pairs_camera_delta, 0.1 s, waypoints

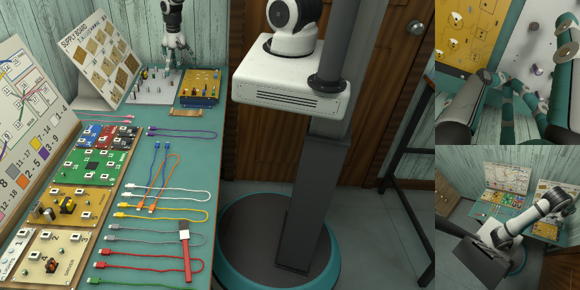R -184 -355 1426, -1 78 62, -84 -35 42, 6, tips 0 -10 146, 97 -31 141, 7 9 146, -6 9 146, -96 -31 142. Base. Camera 1461, 1 -78 -62

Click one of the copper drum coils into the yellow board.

position x=+54 y=+32 z=-28 rotation rx=+0.0 ry=-0.5 rz=-0.8 grip=-3 thumb thumb_x=+0 thumb_y=+21 thumb_z=-15 index index_x=-4 index_y=+1 index_z=+3 middle middle_x=-12 middle_y=-16 middle_z=-13 ring ring_x=+12 ring_y=-16 ring_z=-13 little little_x=+6 little_y=+2 little_z=+4 | base forward=+0 left=+0 turn_left=+0.0
